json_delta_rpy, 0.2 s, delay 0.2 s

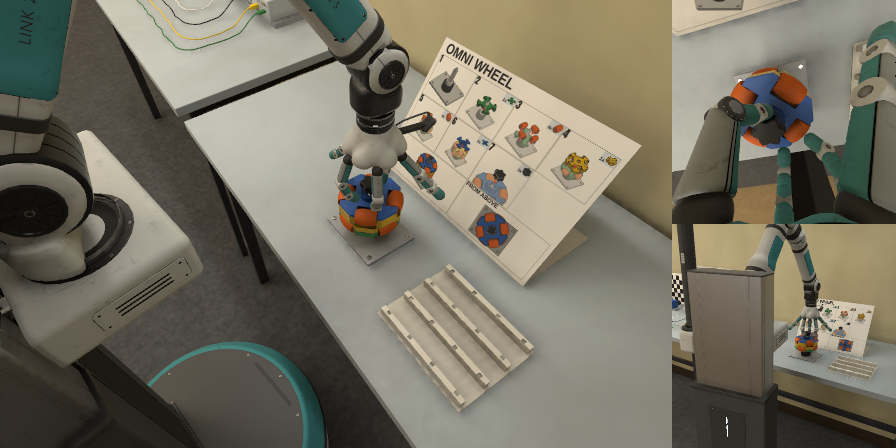R 493 -112 139, 0 0 -100, -97 -24 0, 53, tips 0 -35 147, 113 -36 129, 20 28 146, -20 28 147, -109 -35 133. Base. Camera 91 -487 711, 40 49 -77, 73 -68 -5

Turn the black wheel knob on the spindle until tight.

{"arm": {"position": {"x": -11.9, "y": -10.9, "z": 0.5}, "rotation": {"roll": 0.1, "pitch": 0.0, "yaw": 13.1}, "little": {"little_x": -1.2, "little_y": 0.1, "little_z": -1.3}}}
